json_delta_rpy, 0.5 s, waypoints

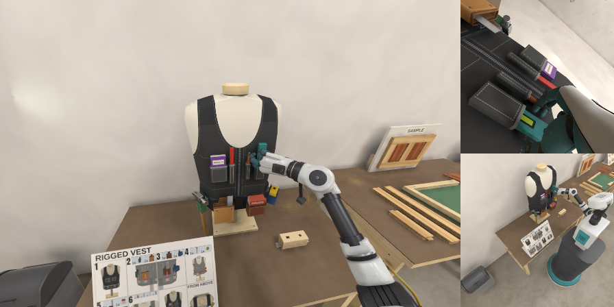R 593 -239 526, 100 -2 -3, 2 100 1, 46, tips 15 16 124, 24 77 126, 7 78 125, -10 41 65, -22 39 59. Base. Head -10 27. Camera 86 -21 820, 87 -15 -46, -18 -98 0

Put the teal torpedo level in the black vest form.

{"arm": {"position": {"x": -47.6, "y": 2.6, "z": -3.6}, "rotation": {"roll": 0.6, "pitch": 0.0, "yaw": 0.0}, "grip": 0.49, "thumb": {"thumb_x": 0.1, "thumb_y": 0.1, "thumb_z": 0.0}, "index": {"index_x": 0.0, "index_y": 0.1, "index_z": 0.0}, "middle": {"middle_x": 0.0, "middle_y": 0.1, "middle_z": 0.0}, "ring": {"ring_x": 0.0, "ring_y": -1.0, "ring_z": 1.3}, "little": {"little_x": 0.1, "little_y": 0.1, "little_z": 0.7}}, "base": {"forward": -0.1, "left": 0.0, "turn_left": 0.0}}
